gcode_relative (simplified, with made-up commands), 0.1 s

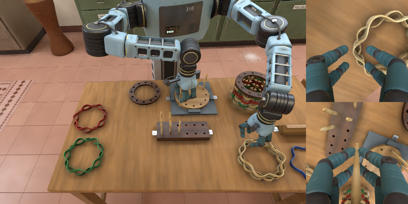R 423 -64 178, 0 0 -100, -99 -16 0, 3, tips 19 -10 131, 19 9 131, -19 6 130, -19 -6 130. L 612 165 77, 0 0 -100, 95 32 0, 31, tips 19 24 131, 19 -23 131, -19 -23 131, -19 23 131. Base. Camera 894 -263 742, -64 9 -76, 20 98 -5

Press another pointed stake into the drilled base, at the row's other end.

T1 G91 G1 X-7.6 Y3.2 Z0.6 A0.0 B0.1 C-3.8 S0.0
T2 G91 G1 X0.0 Y0.0 Z0.0 A0.0 B0.0 C0.0 S31.3
